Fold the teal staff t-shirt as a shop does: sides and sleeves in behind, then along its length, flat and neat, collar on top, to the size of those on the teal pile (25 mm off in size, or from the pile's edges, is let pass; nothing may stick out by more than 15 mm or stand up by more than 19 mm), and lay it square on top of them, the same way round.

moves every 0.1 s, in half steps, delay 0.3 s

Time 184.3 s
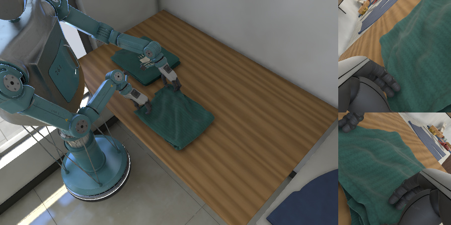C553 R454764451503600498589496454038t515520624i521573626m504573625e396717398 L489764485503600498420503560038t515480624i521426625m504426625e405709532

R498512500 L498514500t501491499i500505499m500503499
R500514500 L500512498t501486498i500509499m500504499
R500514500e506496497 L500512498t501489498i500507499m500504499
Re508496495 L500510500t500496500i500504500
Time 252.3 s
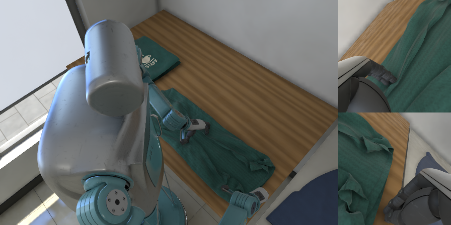C553 R570767333500600500587500550000t514543624i521551626m504549626e506699266 L519769413502600501411502454092t515507623i521404627m504396625e454712461

R498460504
R498460504t501501499
R497466508500502500500t501503499m500499499
R490476521500506500500
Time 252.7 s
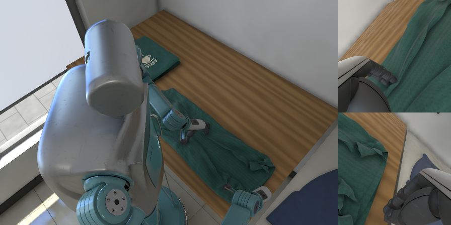C553 R570759334500600500587500550000t514541624i521550625m504550626e506697264 L519769413502600501411502455092t515507623i521405627m504396626e454712461

R483488532500508500500
R477492536500508500500i501501500
R477494536500510500500 Li500504501m500499500
R477494536500510500500
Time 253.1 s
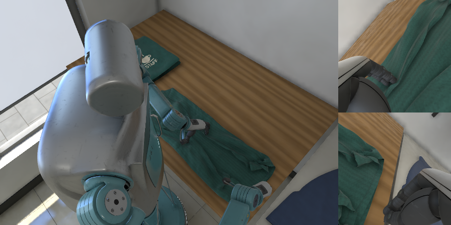C553 R567754338500600500589500546000t513541624i521549625m504550625e507697265 L519769413502600501411502455092t515507623i521405627m504396626e454712461

R479494536500510500500t501503499i500502500e505510526 Li500503500
R480492538500510500500 Lm500498499
R479492536500510500500
R477494536500508500500
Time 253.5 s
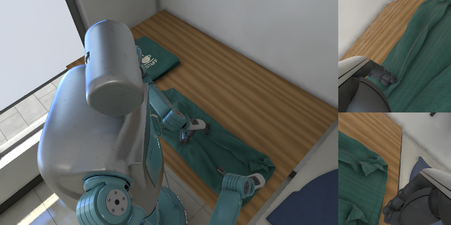C553 R563753346500600500592500540000t513541624i522549625m504550625e507700270 L519769413502600501411503455092t515507623i521405627m504396626e454712461

R479494532500508500500
R488498519i501502500 Lm500499500
Lt501499500i500504501
Li500505501
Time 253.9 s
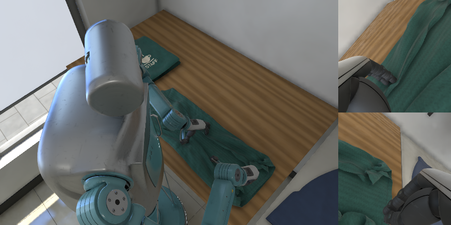C553 R559751352500600500594500535000t513541624i521549625m504550625e507703275 L519769413502600501411502455092t515507623i521404626m504395625e454712461

hold
Rt501502499
Li500506501
hold
Rt501503499 Lm500500501
Rt501504499
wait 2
Rt500503499 Li500505501
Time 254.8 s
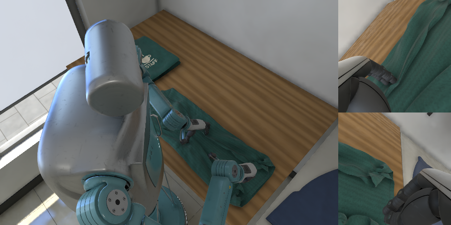C553 R558751353500600500594500534000t513541624i522549625m504550625e507703276 L519769413503600501411503455091t516507623i521406627m504396625e454711461

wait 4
Li500504500m500500499
hold
Li500503500
Lt500499500i500503501m499499500
hold
hold
Lm500499500
hold
Li500502500
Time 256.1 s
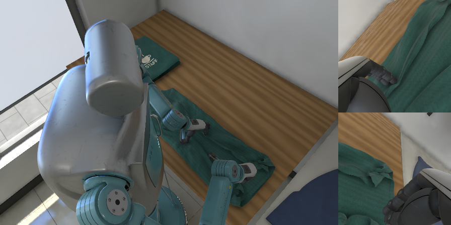C553 R558751353500600500594500534000t513541624i522549625m504550625e507703276 L519769413502600501411502454091t516507623i521406627m504396625e454711461

hold
Li501501500
Ri501503500
hold
Lt501499500
hold
Li500501500
hold
Lt501499500
hold
Lt502500500
Li500502501m500499501
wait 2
Li500502500
Li500501500
hold
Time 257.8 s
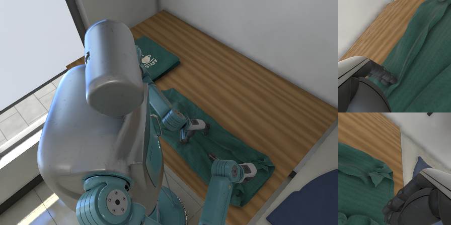C553 R558751353500600500594500534000t513541624i522549625m504550625e507703276 L519769413503600501411503455091t517507623i521406627m504396626e454711461

Lt502499501i501500500
Lt502499500i500500499m500499499
hold
Li500499500
Li500500501
Li500502501
Lt502500501
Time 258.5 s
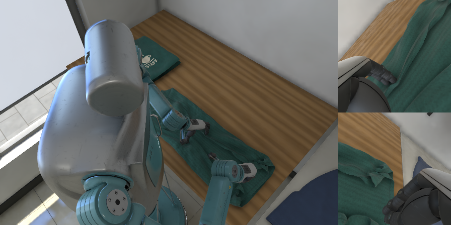C553 R558751353500600500594500534000t513541624i522549625m504550625e507703276 L519769413502600501411502455092t517507622i521405626m504395625e454711461

Lm501500500
L500506500500500502500
Lt502499500i500501500
hold
Ri500502500 Lm499500500
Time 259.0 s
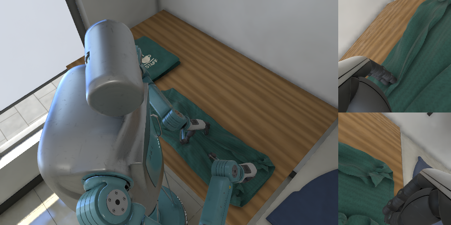C553 R558751353500600500594500534000t513541624i522549625m504550625e507703276 L519769413502600501411502455092t517507623i521405627m505395625e454711461

Lt502499500
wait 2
Lm500501500
hold
Li500502500
hold
Ri501503500 Lm500500501
R498502500
R488516501500496498500 Li500503501
R478530502502494496500 Li500504501
R472536503502492496500
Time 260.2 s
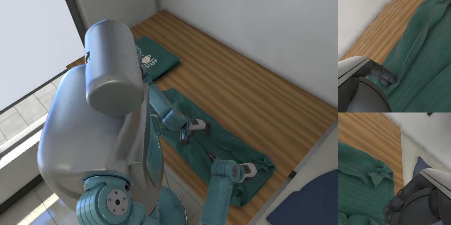C553 R558751353500600500594500534000t513541624i522549625m504550625e507703276 L519769413502600501411502455091t518507623i521405626m504396625e454712461

R472536503502492496500 Li500504501
R472536503502492496500
R476536500502492496500
R486530499 Lm500500499
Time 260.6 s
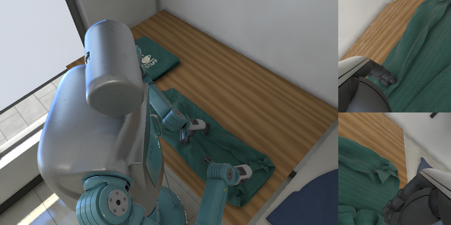C553 R554757353503600501592497538000t513541624i522549625m504550625e503706274 L519769413502600501411502455091t518507623i521406627m504396626e454712461

R496524500 Li500503500
R500520502
R502520500e500500502 Lt501499501i500502500m500499500
R502520500
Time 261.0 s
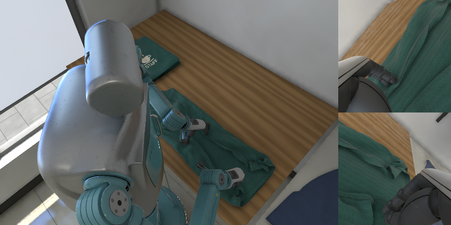C553 R550764353505600502591495542000t513541624i522549625m504550625e500708274 L519769413502600501411503455091t518507623i521406627m504396625e454712461

R504518498
R509510491t501506498i500498499m500494499 Lt501499499
R519504484t502511496i499495497m500493498 Lt501500499
R526502479t502512496i499494497
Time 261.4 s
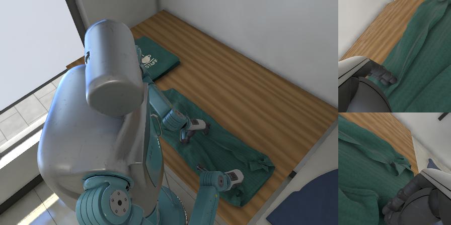C553 R550768353505600502591495542000t513541624i522549625m504550625e499709274 L519769413502600501411502455091t518507623i521406627m504396625e454711461

R526500481t502513496 Li500503501
R526500481i498496498
R524502482t503513496i498496498
R524502482
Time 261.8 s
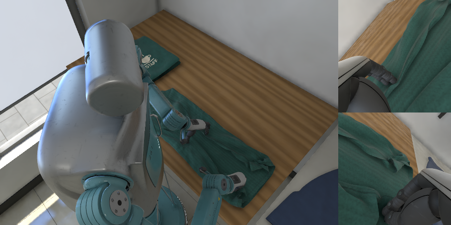C553 R554768350505600502591495542000t513541624i522546624m503547625e500707273 L519769413502600501411502455091t518507622i521406627m504396625e454711461

R526500481i499495498 Lm499499500
R526500481t504514496 Li500502500
R524502482 Li500501500
R524502482
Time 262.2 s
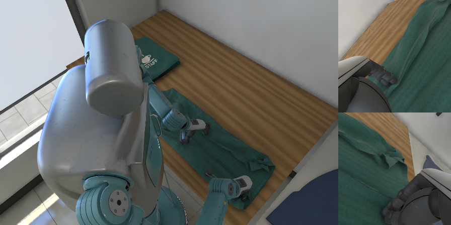C553 R559768347505600502591495542000t513541624i521546624m503547625e502706271 L519769413503600501411503455091t518507622i521406627m504396625e454712461

R526500481 Li500501500
R526502479 Li500501500
R524502482 Lt499499500
R524502482e511486493 Lm500500501
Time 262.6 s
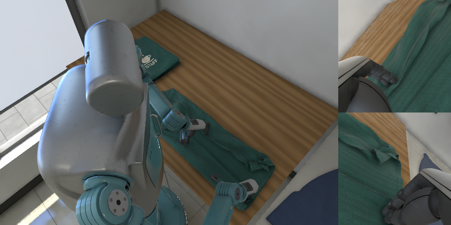C553 R564768343505600502591495542000t513542624i522547624m503547625e503704270 L519769413502600501411503455092t519507622i521406627m504395625e454712461

R525498484
R515484492
R506470501 Lm501500500
R501460510
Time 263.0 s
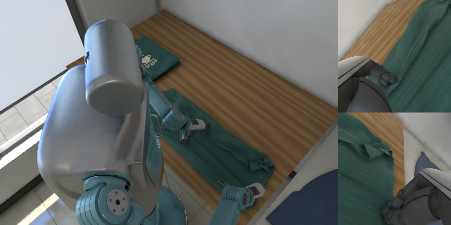C553 R569768339505600502591495542000t513542624i522547624m503547625e505701269 L519769413502600501411502455091t519507622i520405627m504395626e454712461

R501460510
R503460510 Lt499499501
R501464512
R501478530502504500500t502501500i499503501m501503500 Li501502501
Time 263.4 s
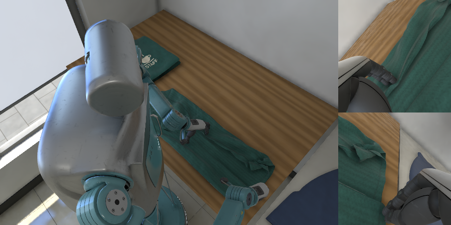C553 R570762339505600502591495542000t513543624i522547624m503548626e507699268 L519769413502600501411503454091t518507622i521405627m504395626e454712461

R499492548502508500500 Lt498499500
R498498559500508500500t502501500
R497500557498508500500t502502499m500500499e513508551 L498506500m500500499
R497500557500510500500t502503499i500499499m500499499e513506553 Li500501500
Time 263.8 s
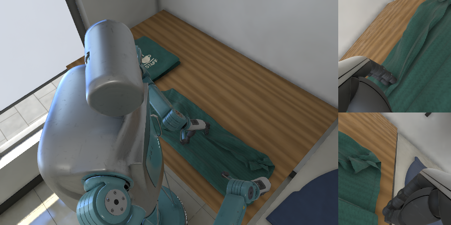C553 R570756344505600503591494540000t513542625i521549625m504549626e509699271 L519769413502600501411502454091t518506623i521406627m504395626e454712461

R497500557500510500500 Li500500499
R497498557500510500500t502503499 Li500499499
R495500557500508500500t502503499 Li500499500
R497500557500508500500t502502499i500501500 Li500499500m500500501
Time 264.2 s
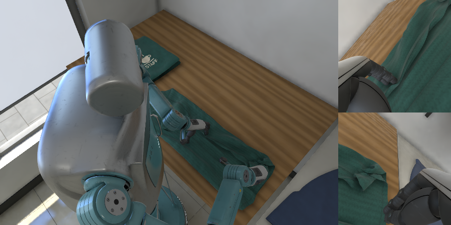C553 R570756355505600502594495534000t513542624i521550625m504551625e511701282 L519769413502600501411503454091t518506623i521406627m504395625e454712461

R497500557500510500500 Li501500500
R498498559500510500500i501501500 Lm500501501
R498498559500508498500t502503499
R495500557500508500500i501502500e502490560 Li500501500
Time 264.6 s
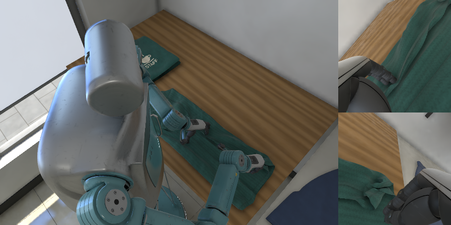C553 R569756368505600501596495527000t513541624i521549625m504551625e512702295 L519769413502600501411502454091t517506623i521405627m504395625e454712461

R495500557500508500500e508482560
R497498557500510500500t501503499e510474559 Li500502501
R499498550500508500500e509474555
R499498532e505484534 Li500503501
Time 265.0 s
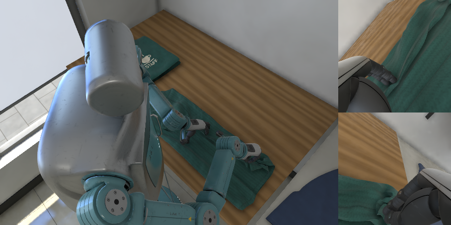C553 R568756379505600501597495522000t513541624i522548625m504551625e512700307 L519769413502600501411502454091t518506623i521405626m504395625e454711461

R499500512500502500500e501494512
Rt501502499 Li500502500
Lt498500500i500501500
hold
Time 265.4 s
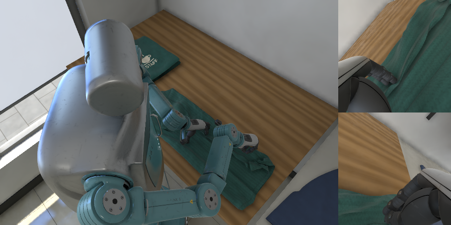C553 R568755387505600501598495517000t513541624i522548625m504551625e513697315 L519769413502600501411502454091t518506623i521406627m504396626e454712461

R500504500t501503499m500499499 Lm500501500
R502514502e502496504
R502526504e503492510
R502532504i501502500e499496512
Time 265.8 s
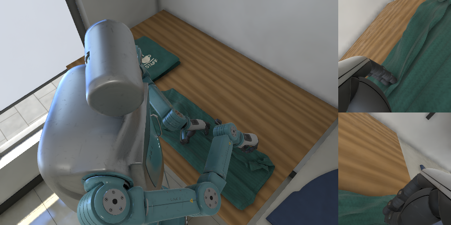C553 R568756387505600501598495517000t513541624i522548625m504550625e513697315 L519769413502600501411502454091t517506623i521405627m504396626e454712461

R502534504e491502515
R500536504e488506517 Lm500501499
R502532504
R510522495i500503500
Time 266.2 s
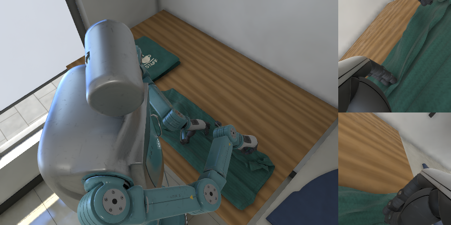C553 R568762388505600501598495517000t513541624i522548625m504550625e513696318 L519769413502600501411502454091t517506623i521405627m504396625e454712461

R519508486
R522502480t501505498i500499499m500494499 Lm500499501
R522502478t502510497i499496498m501493499
R522502480t502512496i499494497m501493498
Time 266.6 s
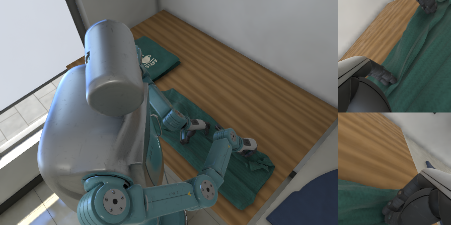C553 R571766386505600501598495517000t513541624i522548625m504550625e512697320 L519769413502600501411502454091t517506623i521405627m504396624e454712461

R524502478t503513496
R522502480
R522502480i499496498
R522502480t503513496
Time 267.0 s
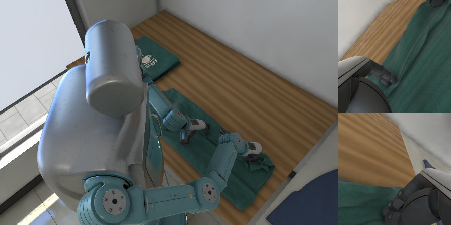C553 R575766383505600501598495517000t513541624i522545624m504548626e513696318 L519769413502600501411502454091t517506623i521405627m504396625e454712461

R522502480
R522502480t504514496i498495498
R520502480
R520502480
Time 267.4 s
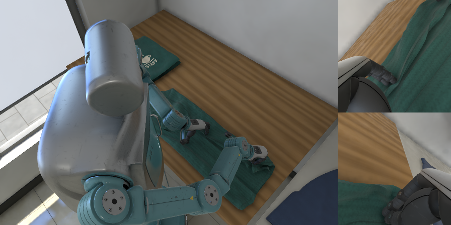C553 R579767378505600501598495517000t513542624i522545624m504548626e514696316 L519769413502600501411502454091t517506623i521405627m504396625e454712461

R520502480
R520500480 Lt499500500m500499500
R520502480
R520502480
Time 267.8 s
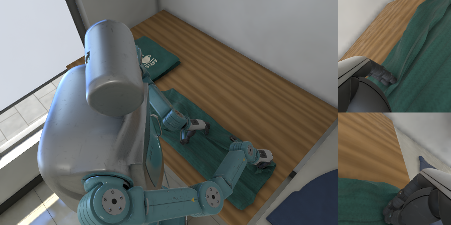C553 R584767374505600501598495517000t513542624i521547625m504548626e515695315 L519769413502600501411502454091t517506623i521405627m504396625e454712461

R520502480
R522502478
R522502480
R520502480
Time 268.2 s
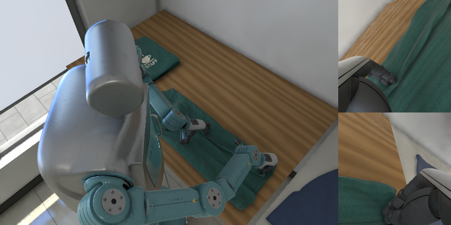C553 R588767369505600501598495517000t513542624i521547625m504548626e516694314 L519769413502600501411502454091t517506623i521405627m504396625e454712461

R520500482
R520502480
R520502480
R520502480
